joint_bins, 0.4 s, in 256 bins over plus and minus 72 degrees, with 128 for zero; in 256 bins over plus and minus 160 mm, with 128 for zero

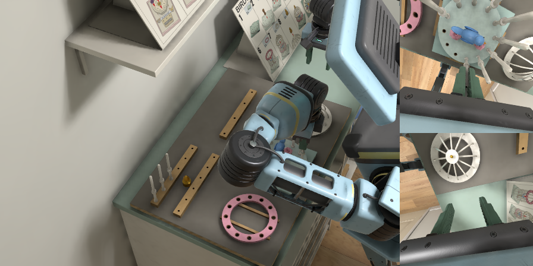R joints 133 58 -88 124 103 -97 -24, 416 -252 978, 0 0 -100, 100 1 0, 52. L joints 141 19 -99 123 105 -77 111, 345 28 939, 0 0 -100, 16 -99 0, 6. Torso joints 366. Base. Camera 41 997 2196, 35 -53 -77, -87 -49 -6

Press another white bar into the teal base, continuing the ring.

128 128 128 128 128 128 128 120 126 128 126 128 125 129 129 0 128 128 128 128
